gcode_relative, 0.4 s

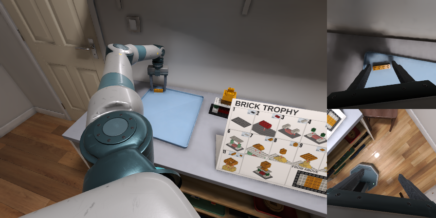R 441 -279 246, 0 0 -100, 0 -100 0, 128. L 378 889 27, 0 0 -100, 90 -44 0, 78. Base. Head 68 41. Camera 86 80 591, 28 70 -66, 93 -38 0

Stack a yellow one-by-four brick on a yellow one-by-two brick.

T2 G91 G1 X-0.4 Y1.0 Z-0.1 A0.0 B0.0 C0.0 S38.4
